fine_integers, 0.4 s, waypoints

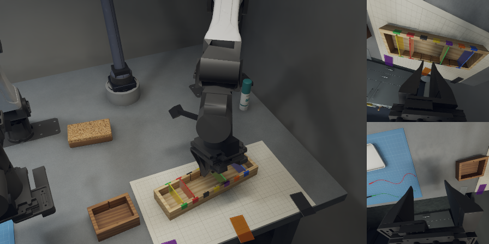R 397 -293 114, -1 5 -100, -5 100 5, 75. L 417 75 67, 26 -2 -97, -14 99 -6, 20. Camera 871 -176 656, -69 30 -66, 39 92 0
39709,-29312,11432,757,-31342,-756,7500,41729,7493,6691,-2068,28767,-600,2002

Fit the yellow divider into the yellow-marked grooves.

39710,-29307,11435,760,-31343,-757,7500,42518,-768,6207,-2415,28984,-624,2001
